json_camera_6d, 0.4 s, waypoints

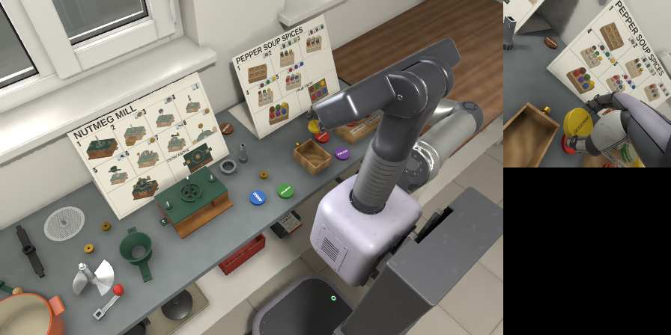R 214 -140 1246, 0 61 79, -48 -69 54, 44, tips 14 11 105, 21 67 105, 5 68 105, -8 36 47. Base. Camera 1019, 0 -61 -79
{"arm": {"position": [0.214, -0.140, 1.246], "rotation": [-0.876, 0.381, -0.296, -0.482, -0.693, 0.536], "gripper": 0.044, "thumb": [0.014, 0.011, 0.105], "index": [0.021, 0.067, 0.105], "middle": [0.005, 0.068, 0.105], "ring": [-0.008, 0.036, 0.047]}, "base": [0.000, 0.000, 0.000]}

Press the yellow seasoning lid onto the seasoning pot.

{"arm": {"position": [0.323, -0.236, 1.320], "rotation": [-0.954, 0.240, -0.180, -0.301, -0.754, 0.584], "gripper": 0.029, "thumb": [0.017, 0.051, 0.091], "index": [0.018, 0.047, 0.101], "middle": [0.005, 0.046, 0.098], "ring": [-0.008, 0.036, 0.047]}, "base": [0.000, 0.000, 0.000]}
